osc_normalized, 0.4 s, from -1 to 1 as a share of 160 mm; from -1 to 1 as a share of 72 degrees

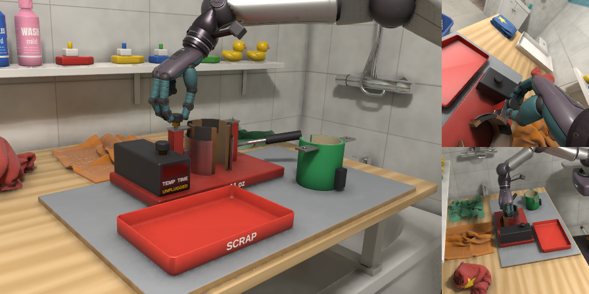R 610 376 163, 1 -2 -100, 0 100 -2, 22, tips 17 27 124, 23 64 125, 6 64 125, -10 41 57, -22 41 52. Camera -111 792 324, 78 -57 -26, -59 -81 4

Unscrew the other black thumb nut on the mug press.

[0.002, -0.002, 0.012, 0.005, 0.002, 0.165, 0.86, 0.000, 0.000, 0.000, 0.000, 0.000, 0.000, 0.000, 0.000, 0.000, -0.005, 0.009, -0.007, 0.000, 0.000, 0.000]
